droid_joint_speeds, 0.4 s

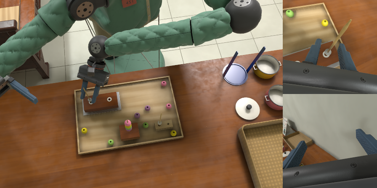R joints 4 73 51 118 -84 60 -5, 561 -607 489, 93 37 -7, 38 -92 14, 110. L joints 107 -8 -98 120 -133 63 90, 425 -423 93, 43 -63 -65, -83 -56 0, 38. Torso joints 469. Camera 886 -469 1048, -34 22 -91, 56 83 -1

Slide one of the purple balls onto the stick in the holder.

[0.00, 0.01, 0.00, 0.00, 0.00, 0.00, 0.00, 0.00, 0.03, 0.09, 0.00, 0.22, -0.03, 0.07, 0.11, 0.66, -0.002]
